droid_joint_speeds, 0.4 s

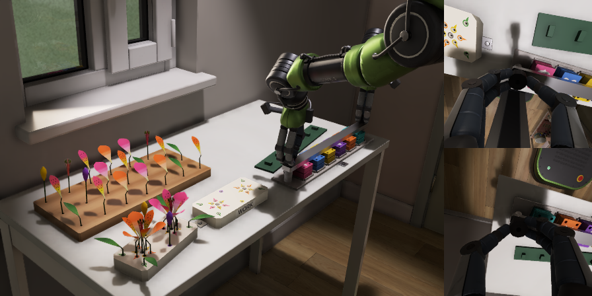R joints 6 -10 80 -42 -58 -97, 388 -316 74, 0 1 -100, -34 94 1, 21, tips 0 -20 144, 12 19 146, -12 18 146. L joints -15 -6 76 42 -59 96, 388 75 73, 0 1 -100, 18 -98 -1, 20, tips 0 20 144, 12 -17 145, -12 -17 145. Torso joints 835. Base. Camera -185 1027 608, 58 -70 -43, -76 -65 4

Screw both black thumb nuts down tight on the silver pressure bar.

[0.10, 0.38, -0.41, 0.50, -1.17, 1.54, 0.95, 0.000, 0.005, -0.001, 0.000, -0.003, -0.001, 0.000, -0.003, 0.000, -0.10, 0.39, -0.44, -0.51, -1.12, -1.53, 0.96, 0.000, -0.003, 0.002, 0.000, 0.004, 0.000, 0.000, 0.002, 0.001, 0.000, 0.000, 0.000, 0.000]
